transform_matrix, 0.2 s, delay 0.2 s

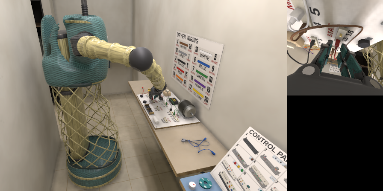R 565 -62 910, -17 69 -70, -97 -25 0, 26. Base. Camera 442 -1426 1589, 3 89 -45, 100 -2 3
matrix: 0.177 -0.969 -0.172 0.565 -0.682 -0.246 0.689 -0.062 -0.710 -0.004 -0.704 0.910; gripper: 0.026
base: 0.000 0.000 0.000

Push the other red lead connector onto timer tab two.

matrix: 0.236 -0.948 -0.215 0.563 -0.699 -0.319 0.640 -0.058 -0.675 0.000 -0.738 0.932
base: 0.000 0.000 0.001
